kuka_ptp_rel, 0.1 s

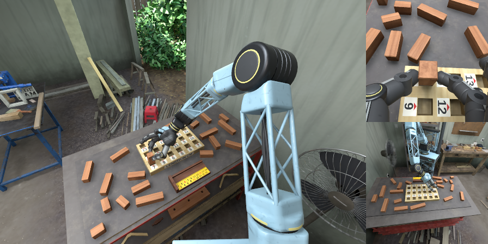R joints 4 41 27 107 36 50 -40, 582 353 118, -33 62 -71, 87 50 3, 25, tips 0 -24 175, 30 95 176, 0 24 177, -30 95 177. Torso joints 492. Base. Camera 25 202 822, 76 -1 -65, -2 -100 0

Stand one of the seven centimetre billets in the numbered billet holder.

PTP_REL {A1 -0.03, A2 0.20, A3 0.01, A4 0.05, A5 0.02, A6 -0.23, A7 -0.12}
GRIP(10.3)
